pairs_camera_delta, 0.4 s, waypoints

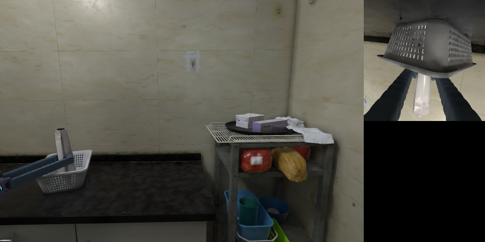R -595 191 987, 33 -17 93, -95 -5 32, 47. Camera 489, -1 -99 -17

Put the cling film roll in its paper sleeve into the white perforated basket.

position x=+0 y=-4 z=-3 rotation rx=-0.6 ry=+0.2 rz=+0.1 grip=+15
